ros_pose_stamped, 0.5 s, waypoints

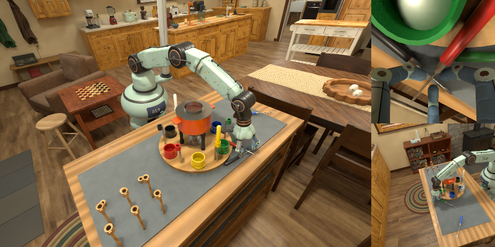R 696 78 29, 15 3 -99, -16 99 1, 23, tips 0 -20 132, 17 10 133, -17 10 132. Base. Camera 973 -476 639, -62 49 -61, 65 75 -6
pose: {position: {x: 0.6961, y: 0.0779, z: 0.0288}, orientation: {x: -0.077, y: 0.994, z: 0.011, w: 0.077}}
gripper: {position: 0.0233}
thumb: {thumb_x: 0.0000, thumb_y: -0.0199, thumb_z: 0.1324}
index: {index_x: 0.0170, index_y: 0.0097, index_z: 0.1326}
middle: {middle_x: -0.0168, middle_y: 0.0100, middle_z: 0.1321}
base: {forward: 0.0000, left: 0.0000, turn_left: 0.000}

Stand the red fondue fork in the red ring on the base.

pose: {position: {x: 0.6959, y: 0.0779, z: 0.0292}, orientation: {x: -0.077, y: 0.994, z: 0.011, w: 0.078}}
gripper: {position: 0.0119}
thumb: {thumb_x: 0.0000, thumb_y: -0.0132, thumb_z: 0.1324}
index: {index_x: 0.0116, index_y: 0.0060, index_z: 0.1327}
middle: {middle_x: -0.0115, middle_y: 0.0068, middle_z: 0.1323}
base: {forward: 0.0000, left: 0.0004, turn_left: 0.000}
